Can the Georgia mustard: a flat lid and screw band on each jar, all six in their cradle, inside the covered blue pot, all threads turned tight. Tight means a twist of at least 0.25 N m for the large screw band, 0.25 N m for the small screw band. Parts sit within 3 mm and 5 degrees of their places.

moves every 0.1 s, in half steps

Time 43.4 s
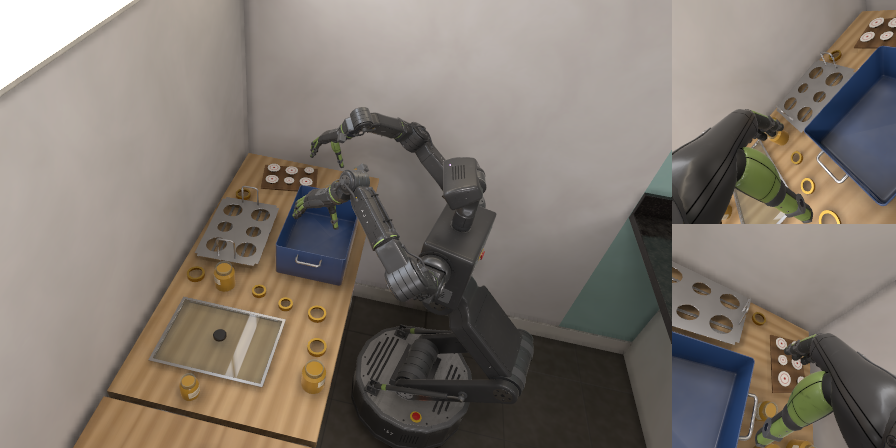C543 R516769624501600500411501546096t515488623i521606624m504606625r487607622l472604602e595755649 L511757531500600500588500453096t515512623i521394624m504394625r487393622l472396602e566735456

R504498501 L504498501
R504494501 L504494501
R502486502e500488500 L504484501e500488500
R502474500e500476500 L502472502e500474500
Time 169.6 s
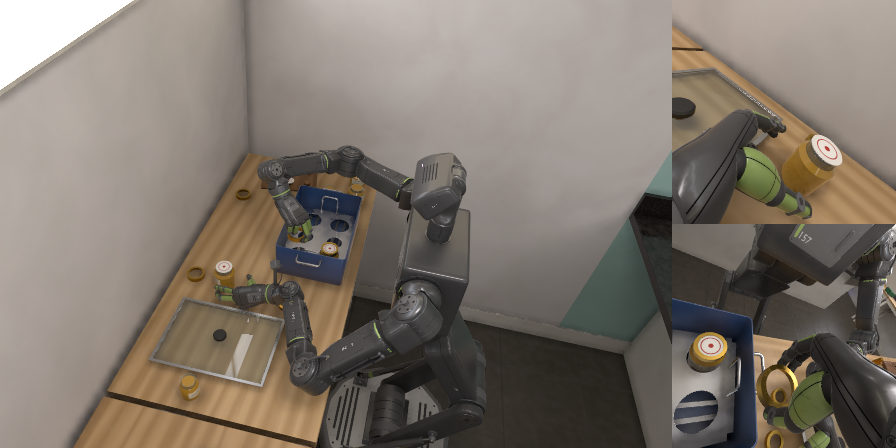C543 R495784542500600499574499433051t515512624i524578625m506578625r490542556l478542551e534749595 L446821517448543573581500558096t515509624i523399626m506398625r490459565l478461559e512796424

hold
R504498497
R504498497
hold
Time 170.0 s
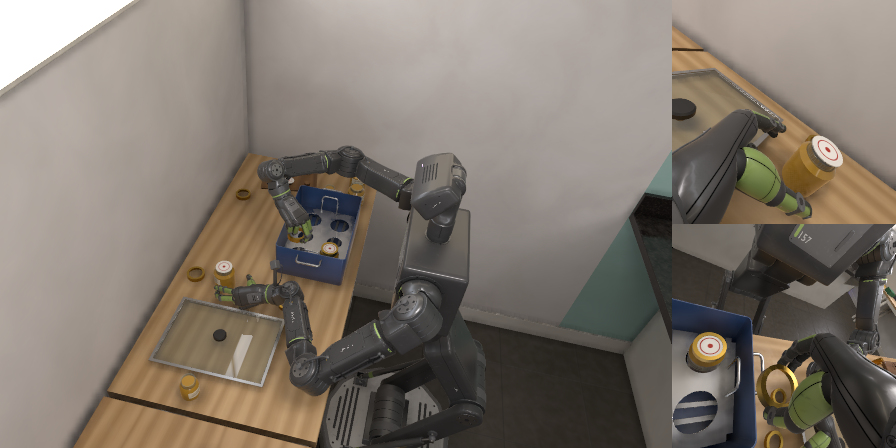C543 R495784541500600499574499433051t515512624i524578625m506578625r490542556l478542551e534749595 L446821517448543573581500558096t515509624i523399626m506398625r490459565l478461559e512796424

L498500502t500497501i500501500
L492506510t500491502m500504500e508514517
L486512519t500497500i500501499m500503500e514526530
L478520531t500492502m500504501r500500499e520532545
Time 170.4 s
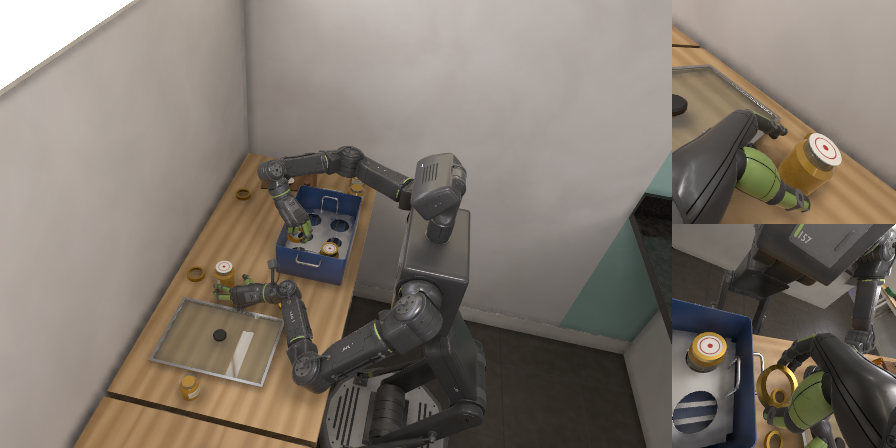C543 R495784541500600500574499433051t515512624i524578625m506578625r490542556l478542551e534749595 L443823520448543573581500558086t515503625i523404627m506401625r490459565l478461559e514798427

L473520536t500503499i501493498m500501500r500501500e520530557
L473516538t500499500i501494498m500502500e516520558
L478510533t500491501i500499500m500506500r500500499l501500498
L483506526t500480501i500505501m500510500r500500497
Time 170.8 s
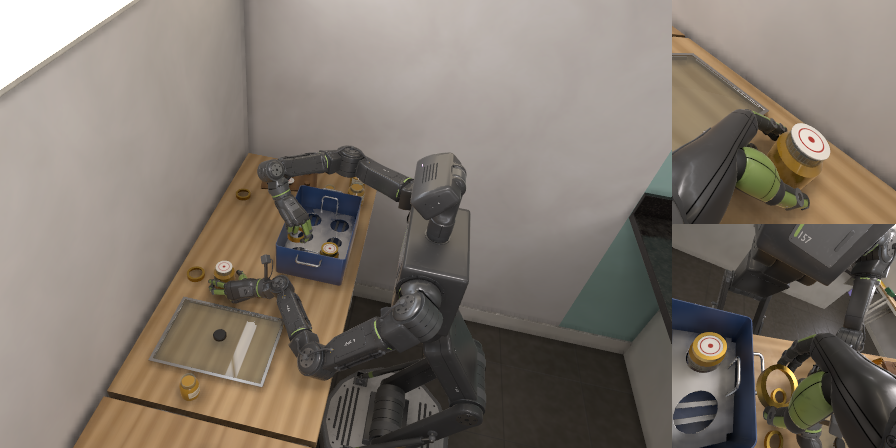C543 R495784542500600499574499433051t515512624i524578625m506578625r490542556l478542551e534749595 L438827528448544573581500558079t515498626i523403627m506405626r490460565l479461558e517803438

L489502517t500505499i500498499m500497500r500500501l500500501
L495498507l500500502
Lt500516497
L502496498t500506498
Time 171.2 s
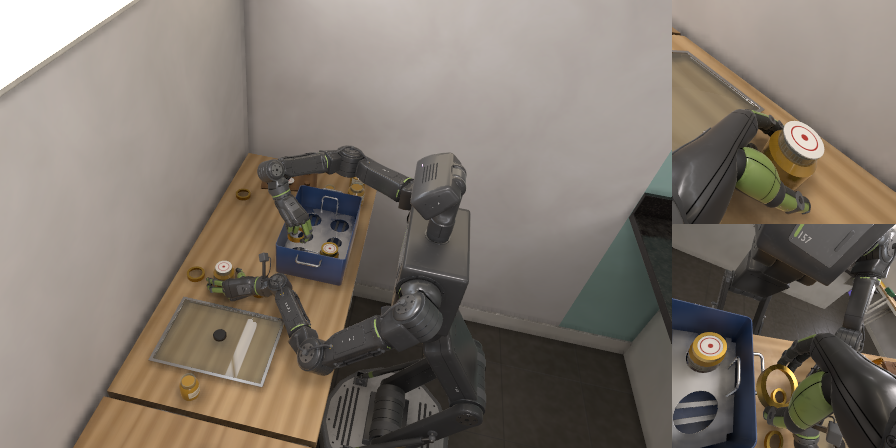C543 R495784541500600499574499433051t515512624i524578625m506578625r490542556l478542551e534749595 L436827529448544573581500558090t515506624i524401626m506401626r490460566l479461560e516802441

Lt500502500
Lt500491500i500507499m500508499
Lt500487500i500510499m500511499
Lt500490500i500510500m500512500
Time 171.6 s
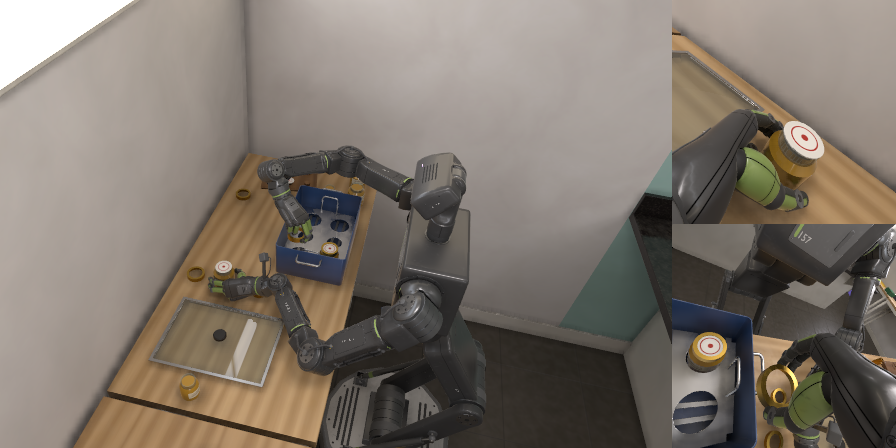C543 R495784541500600499574499433051t515512624i524578625m506578625r490542556l478542551e534749595 L436827529448544573581500558072t515496625i523409625m506410625r490460566l479461560e516802441

Lt500490499i500512500m500512500
Lt500488500i500513500m500512500
Lt500488500i500506500m500499500
Lt500491500i500501500m500502499r500500499l500500499
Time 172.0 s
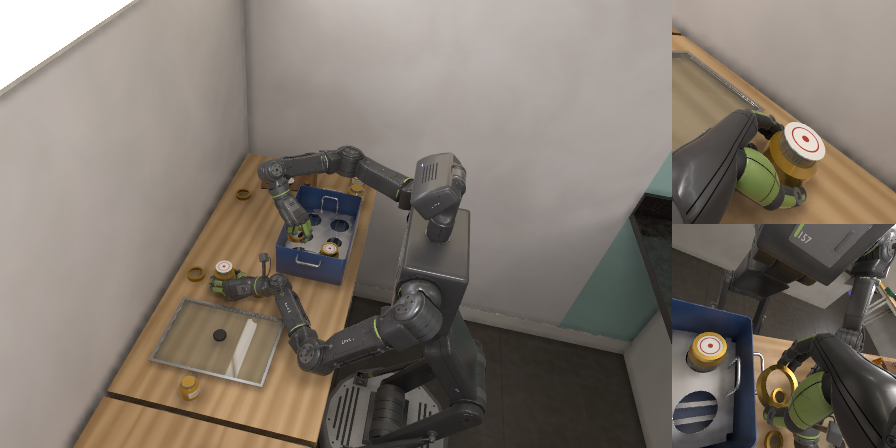C543 R495784541500600499574499433051t515512624i524578625m506578625r490542556l478542551e534749595 L436827529448544573581500558063t515492625i524415626m506414625r490460566l479461560e516802441

Lt501479498i499506499m500508498r500500497l500500498
Lt502470495i499514499m500517497l501500497
Li499515499r500500497
Lt502469495i499517499m499519497r500500497l501499497
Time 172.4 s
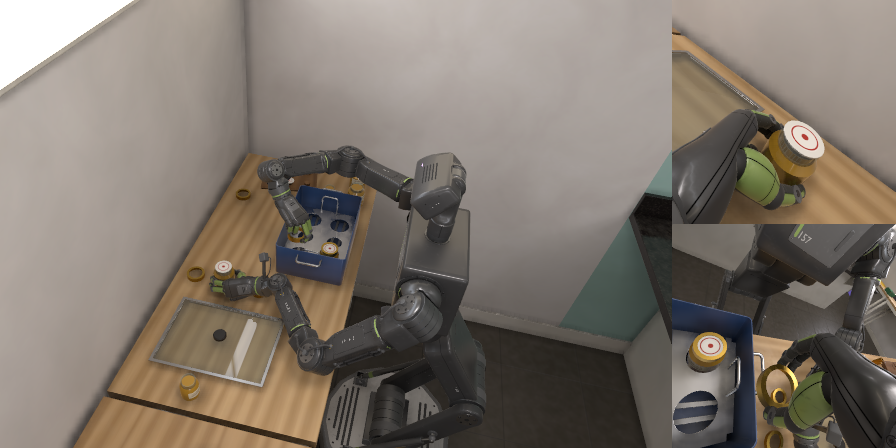C543 R495784542500600499574499433051t515512624i524578625m506578625r490542556l478542551e534749595 L436827530448544573581500558061t515490624i524415625m507414625r491460563l479461557e516802441

hold
Lt502469494r500500497l500500498
L502494498m500517497r499500497l500500498
L502484498
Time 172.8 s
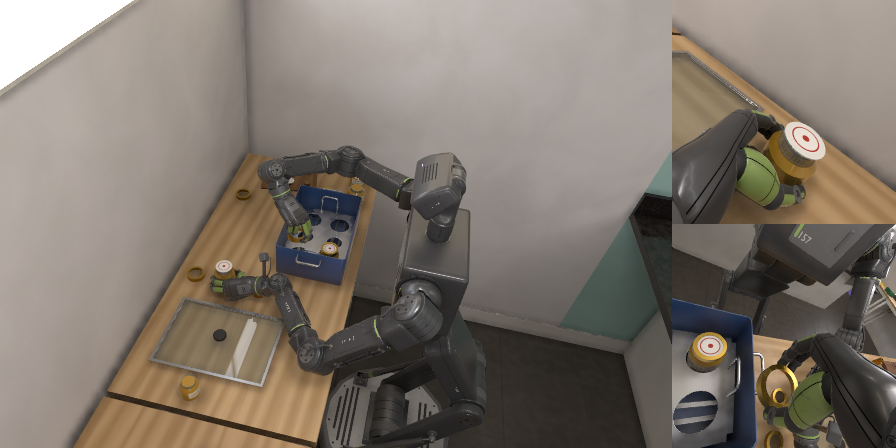C543 R495784542500600499574499433051t515512624i524578625m506578625r490542556l478542551e534749595 L436827529448544573581500558060t515491624i524416626m506415625r490460559l479460554e516802441

L502470498r500499498l500499498
L504456497
L511452494502502500500
L526460486500506500500r499499499l500499499
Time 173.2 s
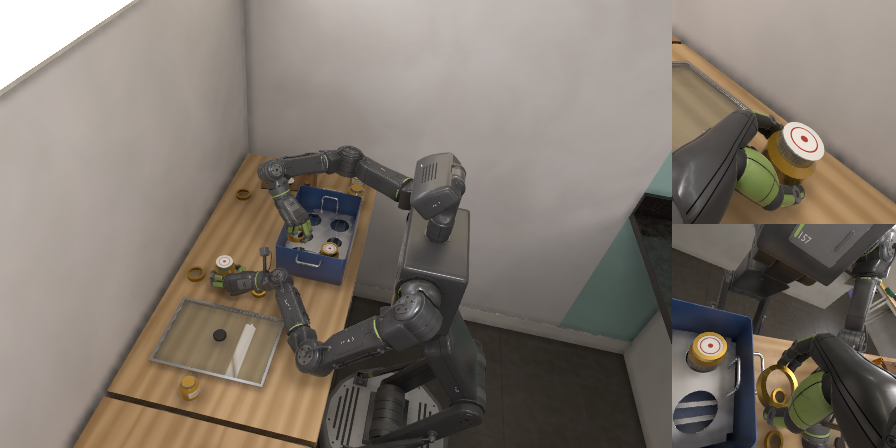C543 R495784542500600499574499433051t515512624i524578625m506578625r490542556l478542551e534749595 L438819529448544574582500557060t514491624i524416626m506415625r491459558l479459552e515801439

L541472479500510500500e497498458
L556486472500516500500e504500440
R501498494 L566492466502522500500t504468494r500499499e511502426
R498502480500496500500 L576494462502524500500e518500419
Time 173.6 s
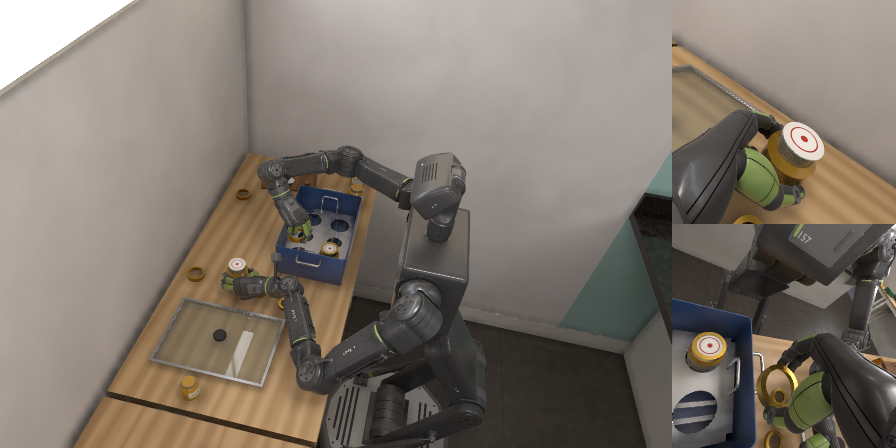C543 R494784541500600499574499433051t515512624i524578625m506578625r490542556l478542551e534749595 L450816523458543580589500547060t514490624i524416626m506415625r490458557l478459551e516801427

R494506462500490500500 L580494461500526500500e520496418
R490510443500482500500 L580494461500528500500e520490418
R485512429502472502500e455490432 L578496461500526500500e521486422
R481514418502462502500e451482412 L574494462500526500500e522482428
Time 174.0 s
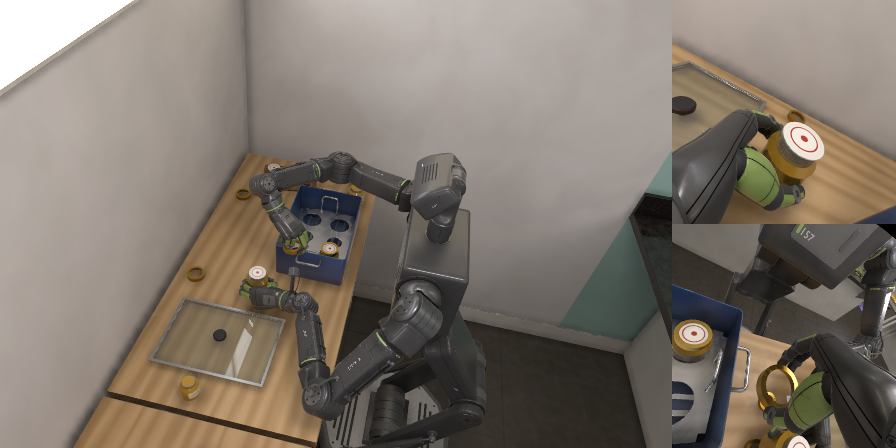C543 R491787528500600500584500446051t515512624i524578625m506578625r490542556l478542551e527748585 L467816515474544586596500529060t514490624i524416626m506415625r490458556l478459551e521800409

R482516412500458502500e453476400 L569496467502524500500e522482436
R482518412500460500500e459480392 L560496473502518500500e518484449
R483516420500462500500e469480392 L549494480500512500500
R487516435500468502500e478486404 L538494486
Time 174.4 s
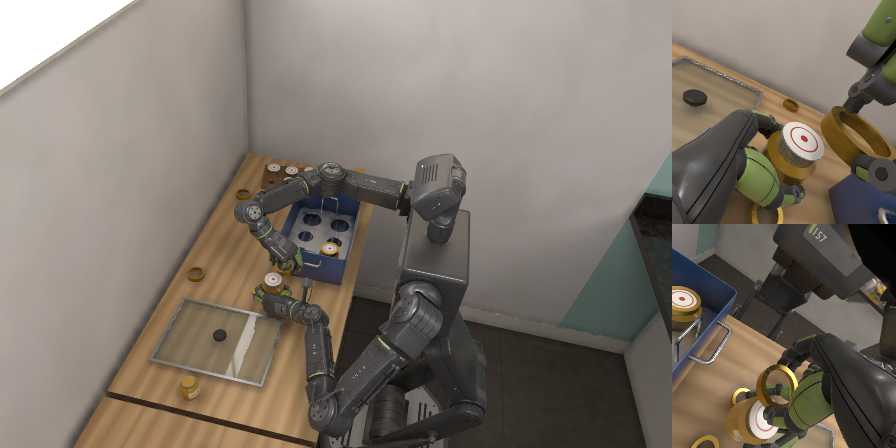C543 R487791510501600500596500473051t515512624i524578625m506578625r490542556l478542551e518744563 L479816510484543589598500518060t514490624i524416626m506415625r490458556l478459551e525797398

R492518453498478502500e485500428 L527496490500504500500
R496520472498488500500
R500520488500494500500 L504496501t505468494r500499499
R502510498500498502500
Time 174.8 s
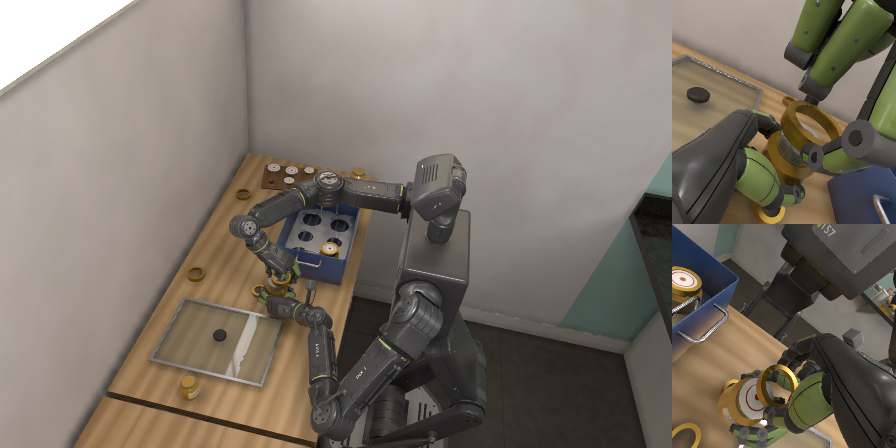C543 R486796504500600501598500482051t515512624i524578625m506578625r490542556l478542551e517745552 L482816509485543589599500516060t515490624i524416626m506415625r490457556l478459551e527796396

R502502500
hold
hold
hold
hold
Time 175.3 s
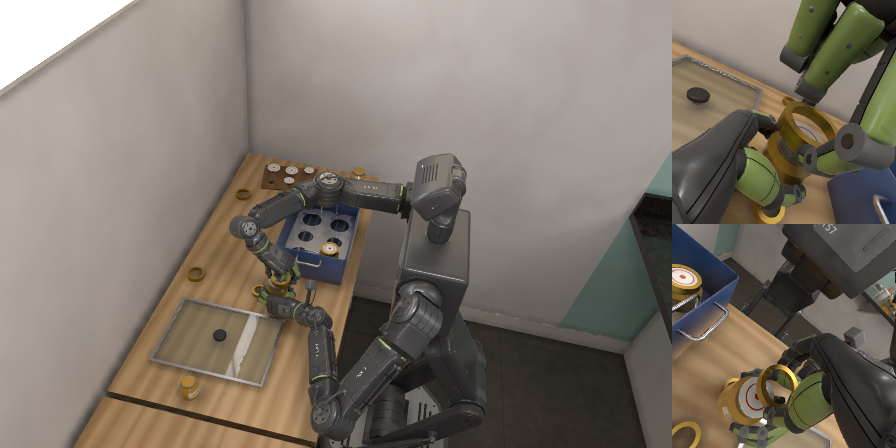C543 R485796504500600500598500481051t515512624i524578625m506578625r490542556l478542551e517745552 L482815509485543589599500517060t516490624i524416626m506415625r490457556l478459551e527796396

R505498505 L503498504
hold
L505498503
hold
hold
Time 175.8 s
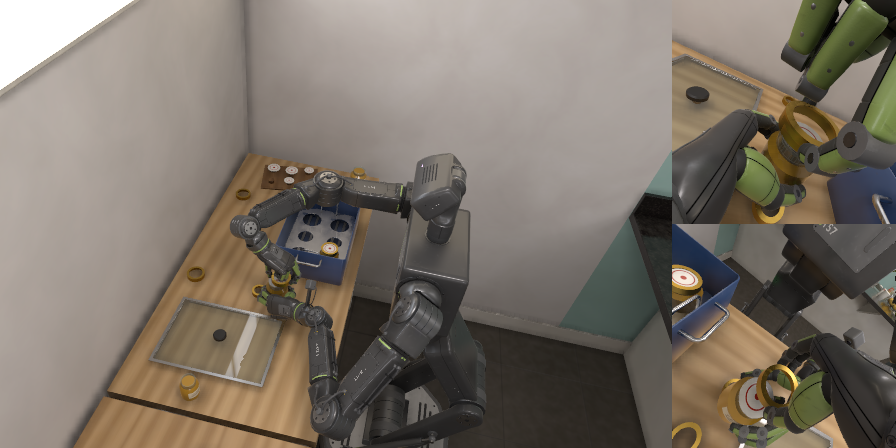C543 R486796505500600500598500481051t515512624i524578625m506578625r490542556l478542551e517745553 L482816509485543589599500517060t516490624i524416626m506415625r490457556l478459551e527797396

R498498509
R491500516
R488502519
R491502516500500502500
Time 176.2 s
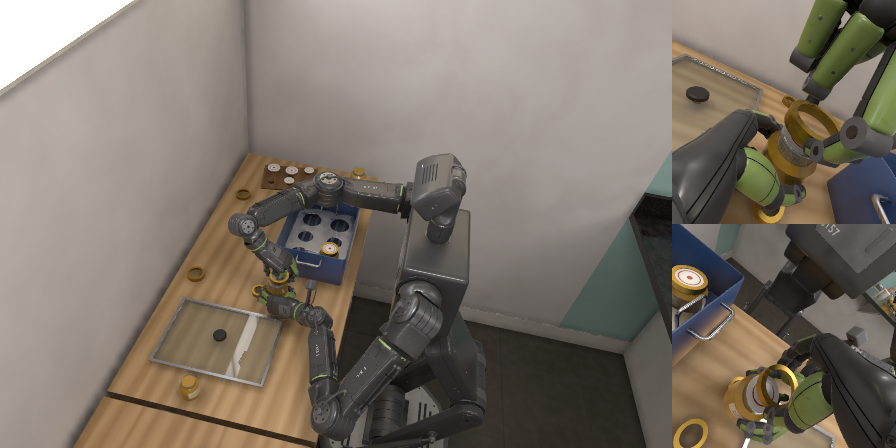C543 R483796507500600500598500481051t515512624i524578625m506578625r490542556l478542551e517745552 L482816509485543589599500517060t516490624i524416626m506415625r490457556l478459551e527797396

R502504510502500512500
R511508506504500522500
R515510503505500525500 Lt502469494
R513512501503500524500e507486533
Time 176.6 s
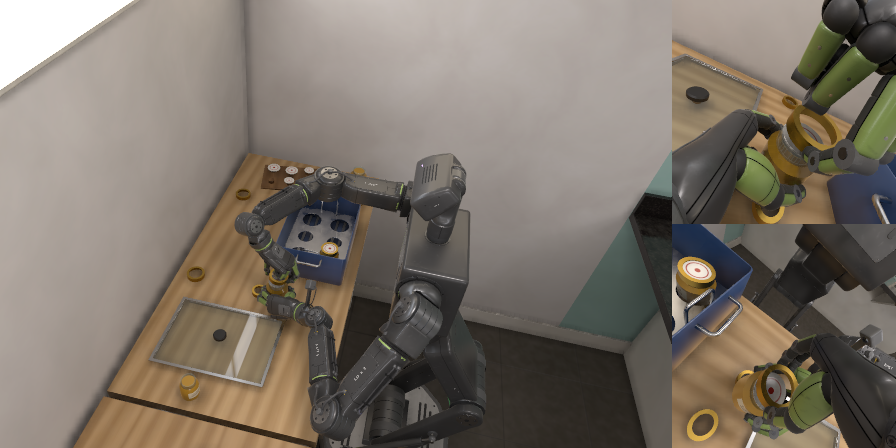C543 R484798508487599503597513482051t515512624i524578625m506578625r490542556l478542551e518744559 L482816509485543589599500517060t516490624i524416626m506415625r490457556l478459551e527797396

R506510501501500516500
R500506502
R496504501
R493502504500500498500
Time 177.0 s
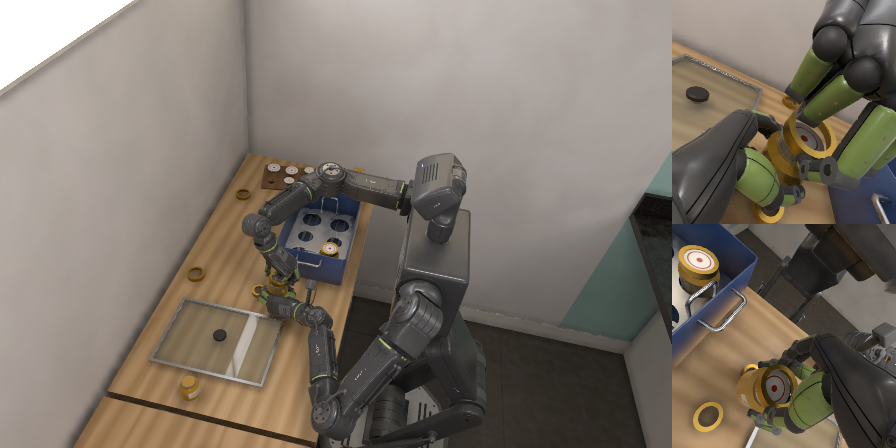C543 R483800508480598504596520482051t515512624i524578625m506578625r490542556l478542551e518743561 L482816509485543589599500517060t515490624i524416626m506415625r490457556l478459551e527797396

R493502504498500490500
R495502503496500482500 L502496502
R496504503496500478500
R498506502496500480500
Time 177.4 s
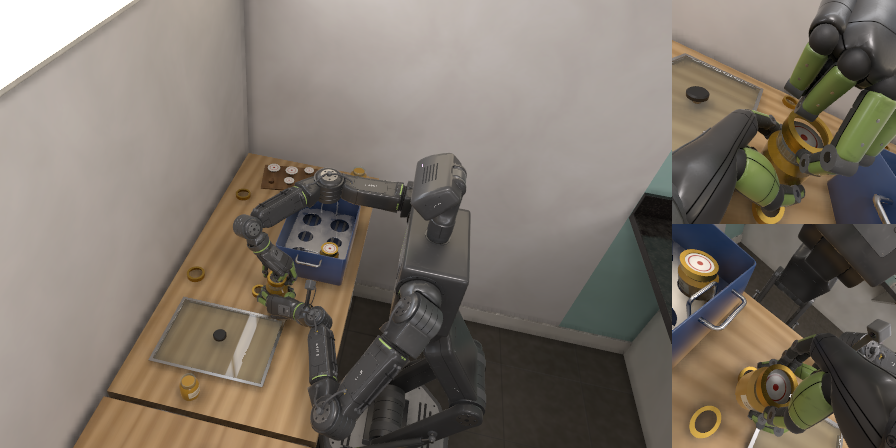C543 R482801509492600502598509481051t516512624i524579625m506578625r490542556l478542551e517746556 L481816509485543589599500517060t515490624i524416626m506415625r490457556l478459551e527797396

R500506502497500484500
R502506502498500490500
R504504501 Lt505469495m500518496
hold
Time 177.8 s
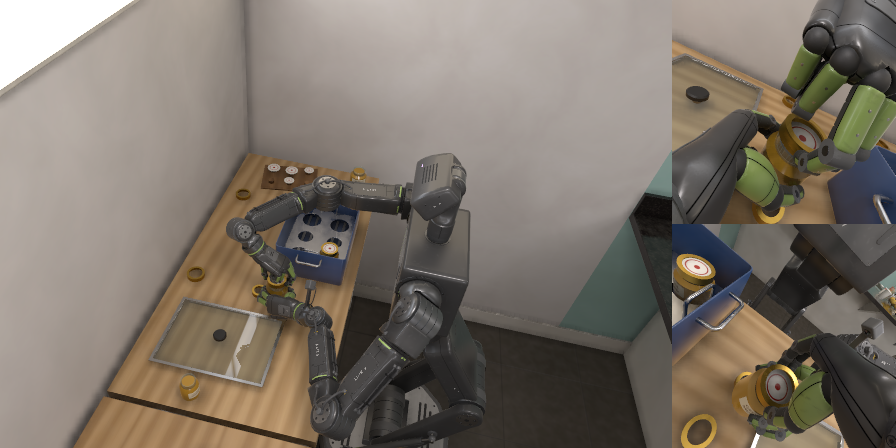C543 R482803508500600500598500481051t515512624i524578625m506578625r490542556l478542551e517749552 L482816509485543589599500517060t514490624i524416626m506414626r490457556l478459551e527797396

hold
hold
R503500504500514500500
R502500502500526500500
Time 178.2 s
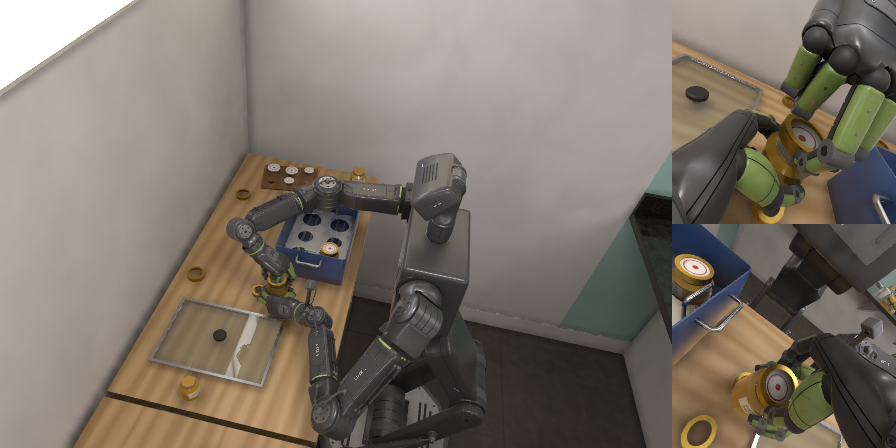C543 R482803508500600500598499478051t515512624i524578625m506578625r490542556l478542551e517749552 L482816509485543589599500517060t514490624i524416626m506415625r490457556l478459551e527797396

R503500504502534502500
R502500502500538502500e505498534
R502502502500540502500
R502502502500538502500
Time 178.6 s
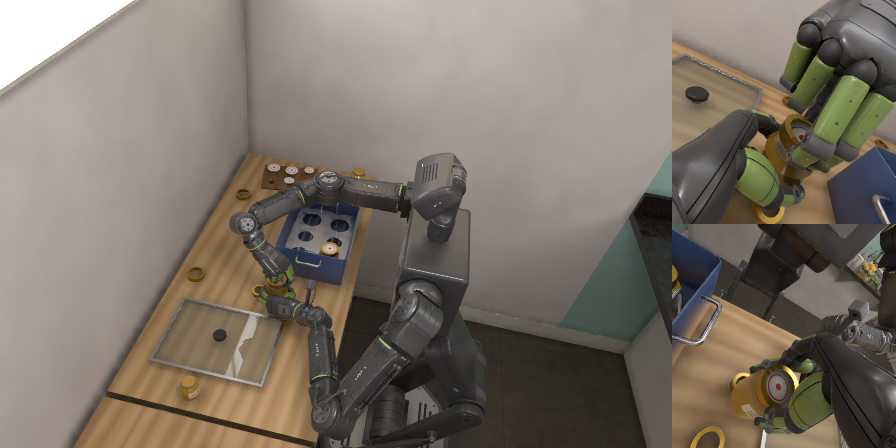C543 R482803508500600500589500453051t515512624i524578625m507578625r490542556l478542551e518749559 L481816509485543589599500516060t514490624i524416626m506414626r490457556l478459551e527796396

R502502502500538502500
R502500502500538500500
R503500504500524500500 Lt507469494i498516498
hold
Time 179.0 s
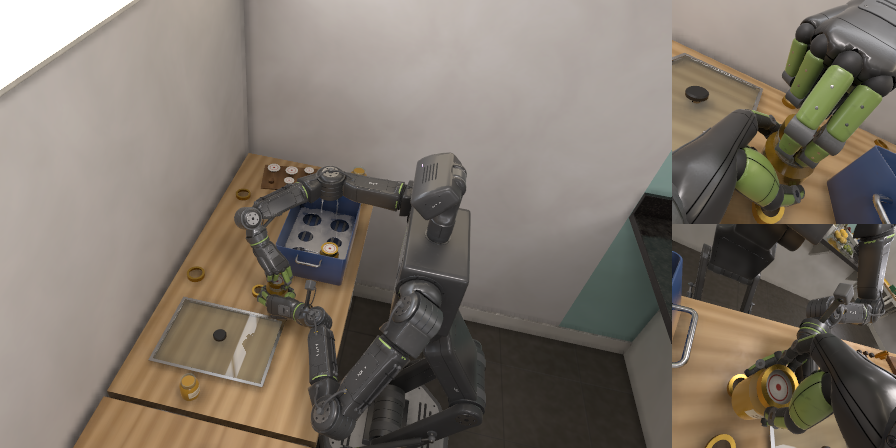C543 R482803508501600500576499434051t514512624i524578625m507578625r490542556l478542551e519750566 L482816509485543589599500516060t514490624i523416626m506415626r490457556l478459551e527796396

hold
R502502502500502502500
R502502502
hold
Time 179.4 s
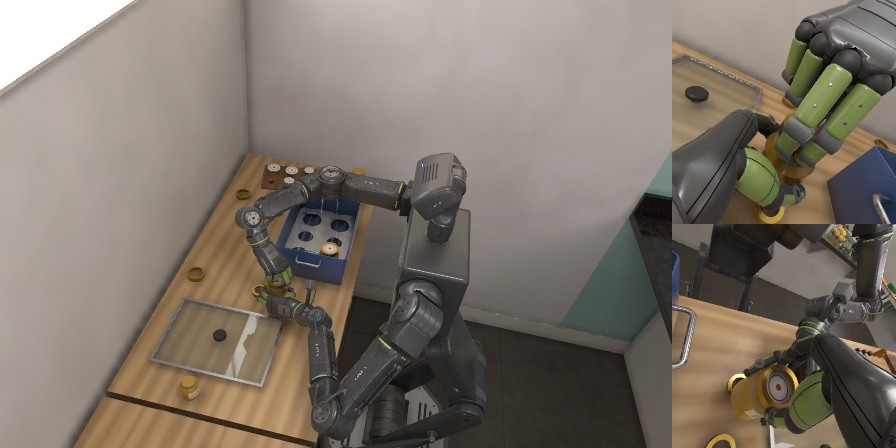C543 R482803508500600500575499434051t514512624i524578625m507578625r490542556l478542551e519750567 L482816509485543589599500516060t515490624i523416625m506415626r490457556l478459551e527796396

R503502504500504502500
R503502504500522502500
R503502504502546502500e510496541
R503502504502570502500t505532493i498485498m499483496r500501499
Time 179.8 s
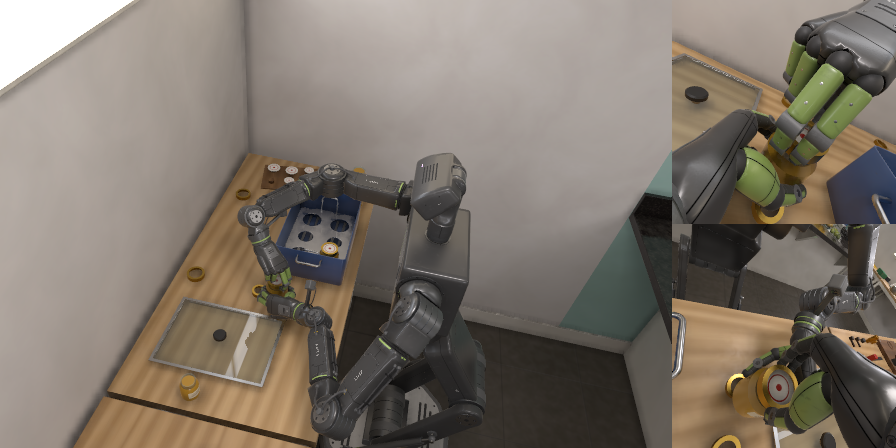C543 R482803508500600500564500423051t514512624i524578625m507578625r490542556l478542551e521750571 L482816509485543589599500516060t517490624i523416625m506415625r490457556l478459551e527797396

R505500503500588502500e533488579 Lt503468494
R503498504500602502500
R503500504500606500500e541464571
R504502501498594500500e532444546
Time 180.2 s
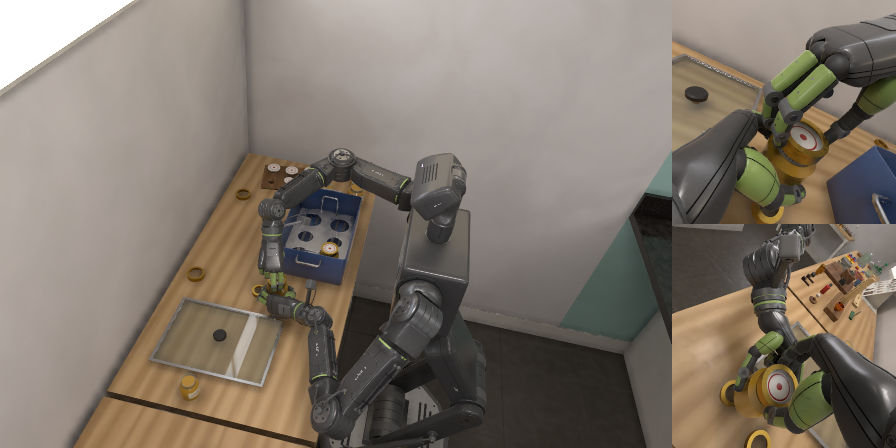C543 R482803509501600501499501400051t515513624i524579625m506579625r490543556l478542551e529745587 L482816510485543589599500516060t515490624i523416625m506415625r490457556l478459551e527797396

R504500501498578502500
R502500502500572502500
R502500500500566502500
R504500499500560502500
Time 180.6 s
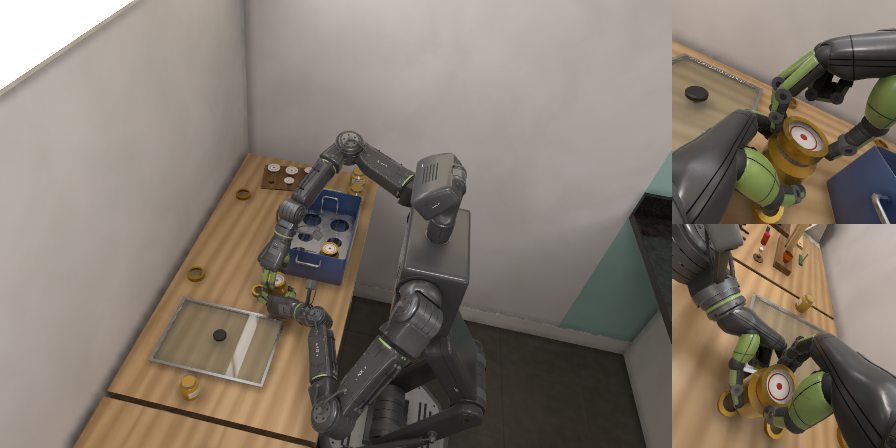C543 R482803509500600501448500415051t516513624i524579625m506579625r490543556l478542551e532730590 L482816510485543589599500516060t515490624i523416625m506415625r490457556l478459551e527797396

R504500501500558500500e500458482
R504500501500560500500e494504493
R504502501500572500500e486552501
R502500502500584502500e478562492
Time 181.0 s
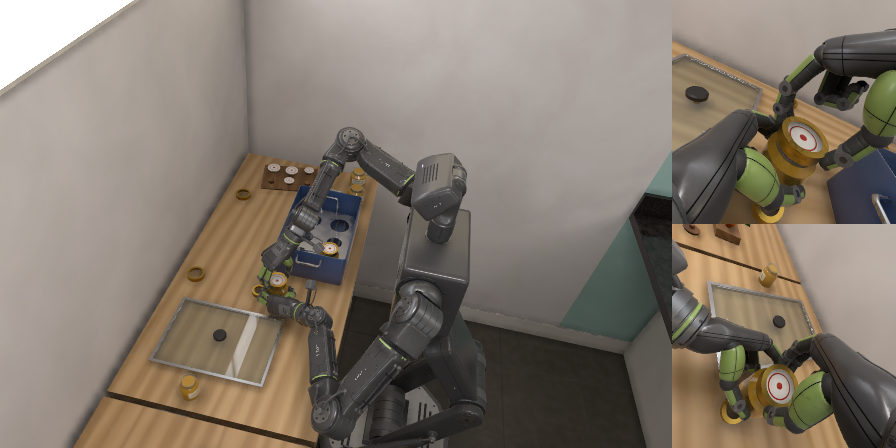C543 R482803508500600501416501446051t516513624i524579625m506579625r490543556l478542551e532729588 L482816509485543589599500516060t515491624i523416625m506415625r490457556l478459551e527797396

R500498502500596502500
R502498500500604502500
R504500499500608500500e458502417
R504500499500610500500
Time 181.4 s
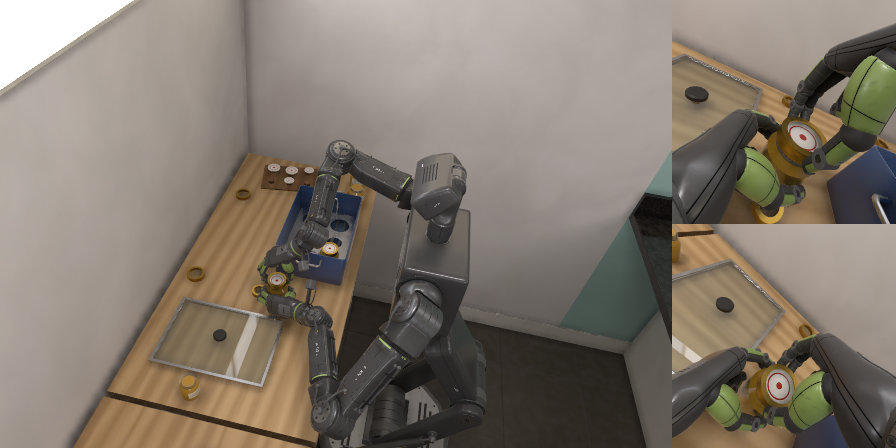C543 R482803509500600500401500516051t516513624i524579625m506579625r490543556l478542551e524734577 L482816509485543589599500517060t515491624i523416625m506415625r490457556l478459551e527797396

R504500499500610500500e464510405
R504500501502608500500e472508406
R504498501502600500500
R506498501500588500500
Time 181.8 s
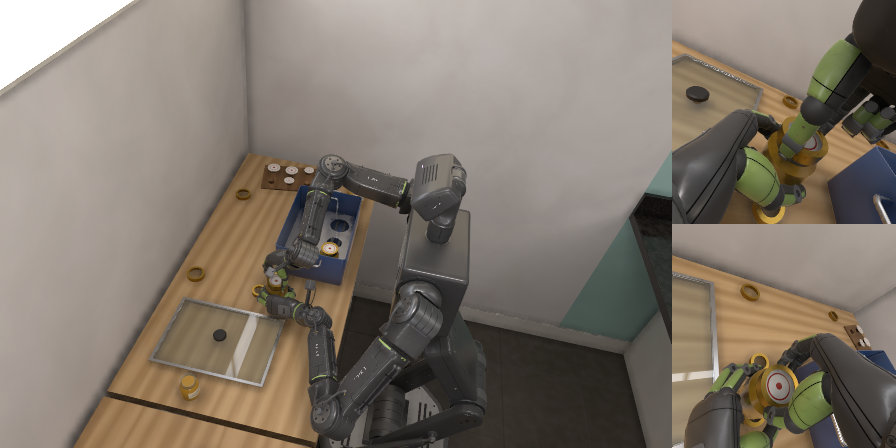C543 R482804509499600500440499580051t516513624i524579625m506578625r490543556l478542551e518736558 L481816509485543589599500517060t516491624i523416625m506415625r490457556l478459551e527797396

R506498501500568498500e487546458 Lt502468494i500516498
R506500501500550498500e493548477
R504500501500528498500
hold
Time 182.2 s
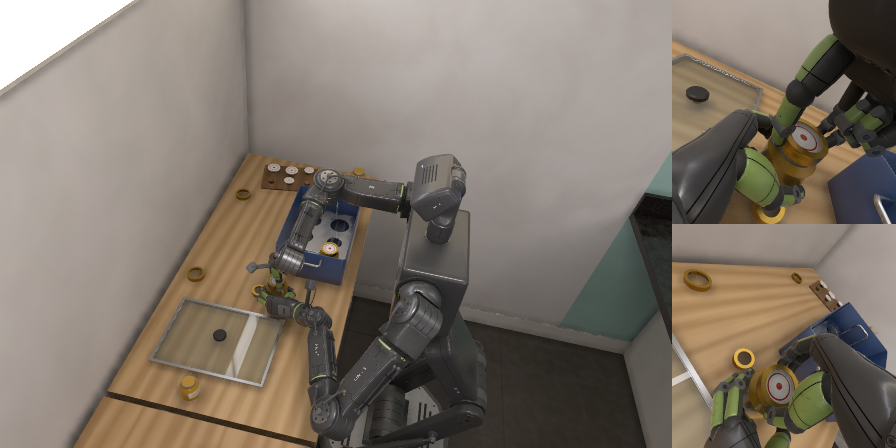C543 R482804509500600501475499597051t516513624i524579625m506578625r490543556l478542551e517743552 L482816509485544589599499516060t515490624i523416625m506415625r490457556l478459551e526797396

R504494499498502500500t501531493
hold
hold
Rt502528495i499486498m500484496
Rt501513499i499494500m500493499
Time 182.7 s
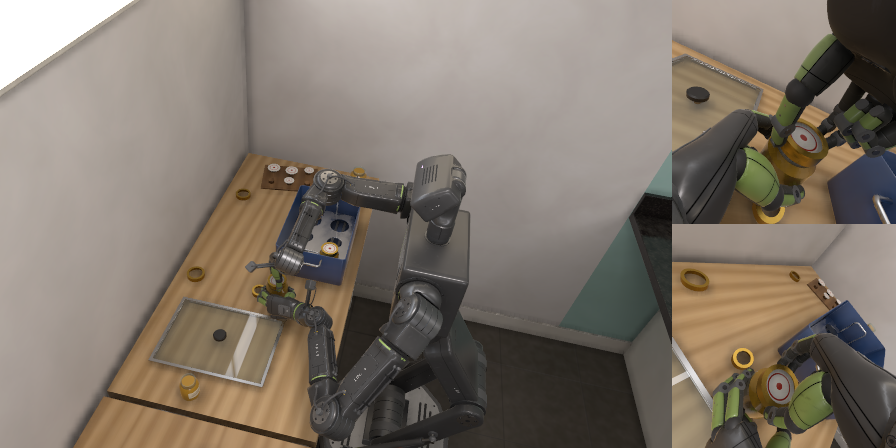C543 R482804509500600501476499597051t515512624i524579625m506579625r490543556l478542551e517743552 L482816509485544589599500517060t514490624i523416625m506415625r490457556l478459551e526797396

Rt500499500i500501500m500501500
R504498501500498500500t500498500i500503500m500503500 Lt505468495i499515499m499518496
R504498501500484500500t500496500i500504500m500504500
R502498502498464500500t500493500i500509500m500508500r500499502l500499501
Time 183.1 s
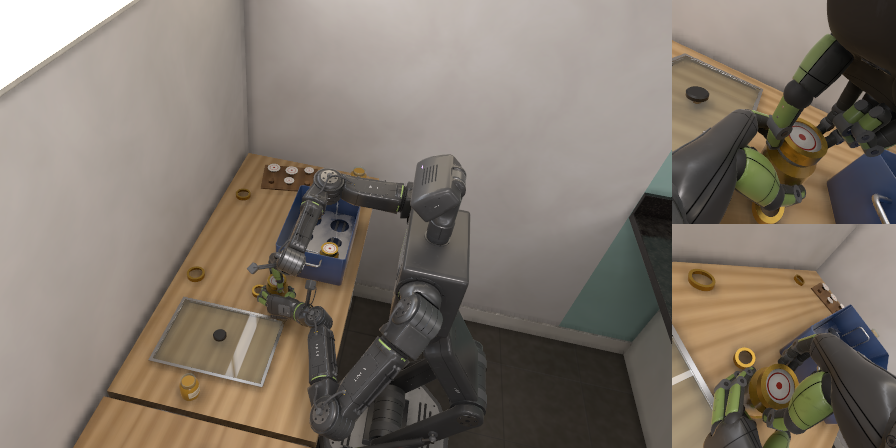C543 R482804508500600501468499595059t515509624i524583626m506582626r490543556l478542551e517743553 L482816509485543589599500516060t516491624i523416625m505415625r490457556l478459551e526797396

R501498504498434498500t500494500i500507500r500498506l500499503e507476542
R501498504500406498500t500498500i500503500m501504500r500499504l500499503
R503498504500394500500t500501500r500497504l501498506e520472578
R504500501500392500500r500498504l500499503
